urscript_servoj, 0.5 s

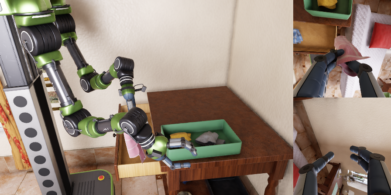R joints 45 15 101 10 -85 -30, 582 -610 1012, 90 -28 -32, 34 2 94, 40, tips 0 -29 145, 12 28 147, -12 28 146. L joints -51 28 95 26 -85 141, 419 -279 1023, 9 -10 -99, -9 -99 10, 0, tips 0 2 143, 12 -3 147, -12 -4 148. Torso joints 650. Base. Camera 369 -1182 1542, 12 89 -43, 99 -16 -5
servoj([0.7885, 0.2539, 1.7606, 0.1787, -1.4862, -0.5253]) # right
rq_move(175) # right
set_thumb([0.000, -0.029, 0.145]) # right
set_index([0.012, 0.028, 0.147]) # right
set_middle([-0.012, 0.028, 0.146]) # right
servoj([-0.8984, 0.4924, 1.6659, 0.4536, -1.4802, 2.4652]) # left
rq_move(255) # left
set_thumb([0.000, 0.002, 0.143]) # left
set_index([0.012, -0.003, 0.147]) # left
set_middle([-0.012, -0.004, 0.148]) # left
set_torso([0.650])
set_base([0.000, 0.000, 0.0000])

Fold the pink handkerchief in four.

servoj([-0.8979, 0.4931, 1.6652, 0.4548, -1.4806, 2.4652]) # left
set_thumb([0.000, -0.024, 0.125]) # left
set_index([0.012, 0.022, 0.131]) # left
set_middle([-0.012, 0.024, 0.131]) # left
